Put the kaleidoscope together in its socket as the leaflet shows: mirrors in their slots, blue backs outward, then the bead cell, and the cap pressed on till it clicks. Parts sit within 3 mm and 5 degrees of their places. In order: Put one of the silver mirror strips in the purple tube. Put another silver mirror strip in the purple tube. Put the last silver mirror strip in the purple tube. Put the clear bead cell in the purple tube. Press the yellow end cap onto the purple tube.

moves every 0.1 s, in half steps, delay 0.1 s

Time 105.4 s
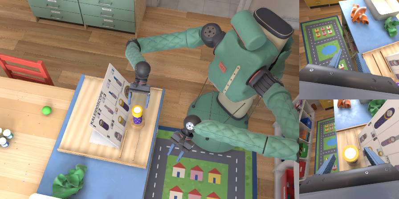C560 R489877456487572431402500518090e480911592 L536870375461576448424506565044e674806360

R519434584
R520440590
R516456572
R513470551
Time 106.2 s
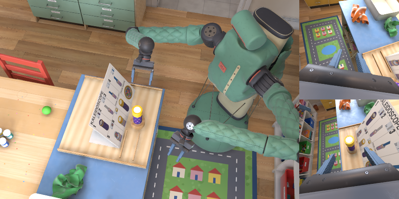C560 R494859481487572431402500518090e480900609 L536870375461576448424506565044e674806360

hold
hold
hold
hold
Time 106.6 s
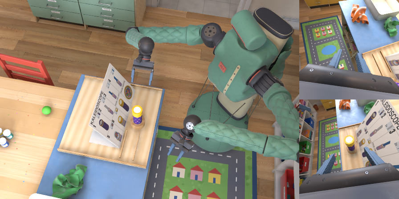C560 R494859481487572431402500518090e480900609 L536870375461576448424506565044e674806360

hold
hold
hold
hold
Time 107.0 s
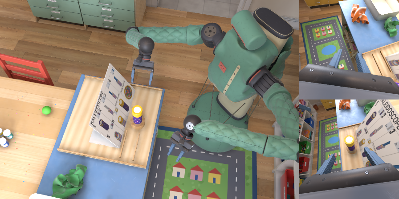C560 R494859481487572431402500518090e480900609 L536870375461576448424506565044e674806360

done
